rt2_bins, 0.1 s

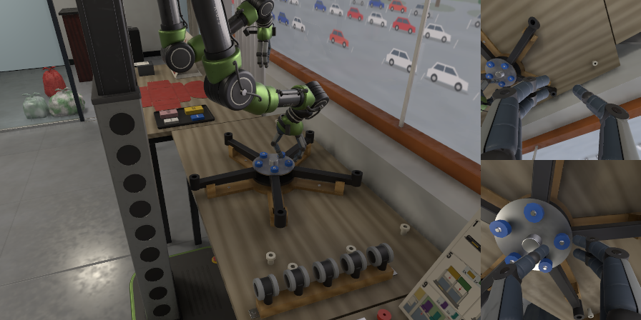R 404 -36 119, 0 0 -100, 80 -59 0, 36, tips 0 -27 145, 12 26 146, -12 26 146. L 449 298 362, 0 0 -100, 58 81 0, 36, tips 0 27 145, 12 -25 146, -12 -26 146. Base. Camera -85 -1026 740, 26 83 -50, 95 -32 -3

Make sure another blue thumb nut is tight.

0 128 127 126 128 128 128 181 128 128 128 128 128 128 128 128 128 128 128 128 128 128 128 183 128 128 128 128 128 128 128 128 128 128 128 128
